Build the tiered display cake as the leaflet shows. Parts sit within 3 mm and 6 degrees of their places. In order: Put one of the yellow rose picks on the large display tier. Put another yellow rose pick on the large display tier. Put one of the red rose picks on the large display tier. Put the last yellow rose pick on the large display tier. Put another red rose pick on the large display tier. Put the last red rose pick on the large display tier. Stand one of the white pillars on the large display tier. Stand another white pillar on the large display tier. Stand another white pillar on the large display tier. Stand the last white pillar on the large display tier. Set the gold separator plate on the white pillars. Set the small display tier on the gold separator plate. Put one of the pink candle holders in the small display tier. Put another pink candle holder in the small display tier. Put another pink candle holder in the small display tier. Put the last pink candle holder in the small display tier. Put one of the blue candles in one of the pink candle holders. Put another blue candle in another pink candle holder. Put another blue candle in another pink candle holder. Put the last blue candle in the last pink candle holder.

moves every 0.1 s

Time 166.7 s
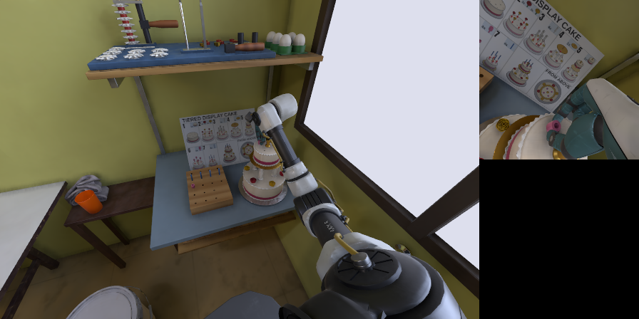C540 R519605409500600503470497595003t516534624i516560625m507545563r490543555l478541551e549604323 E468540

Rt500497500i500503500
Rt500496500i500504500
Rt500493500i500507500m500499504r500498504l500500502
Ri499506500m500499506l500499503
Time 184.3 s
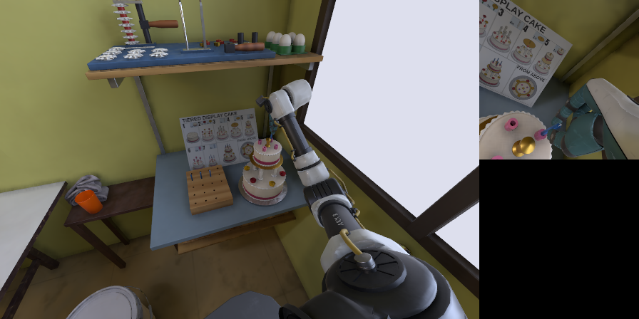C540 R531594413498600505487494599000t515536624i516555626m507544567r490541559l478541553e555597326 E468540

Rt500495500i500505500
Rt500492500i499510500m500500502r500500502l500500502
Rt500495500i499508500m500498504r500500504l500499504
Ri499505500m500499504
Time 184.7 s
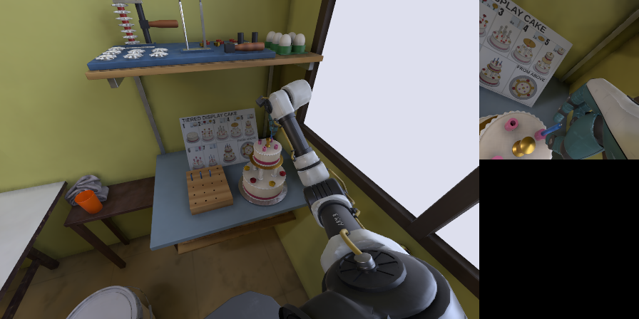C540 R531595413498600505487494599010t515529624i516563626m507544569r490541561l478540555e555597326 E468540

Rm500500505r500501503l501499503
Rm500500502r500500502l501499502
Rm499500502r500500502l500500502
Rm499500502
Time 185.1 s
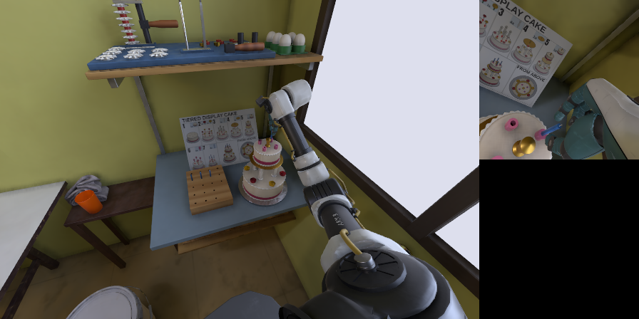C540 R531595413498600505487494599010t515528624i515565626m507543573r490541564l479539559e555597326 E468540

Rr500499502l500500501
hold
hold
hold
